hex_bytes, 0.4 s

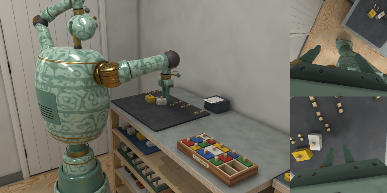R 127 579 1578, 2 100 0, 46 -1 -89, 29. L -392 195 1669, 6 100 7, 77 0 -63, 110. Base. Camera 680, 0 34 94, 100 1 0

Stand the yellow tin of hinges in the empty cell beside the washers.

77728A7FC7EA7F081EBDA800800800800800800000800800800
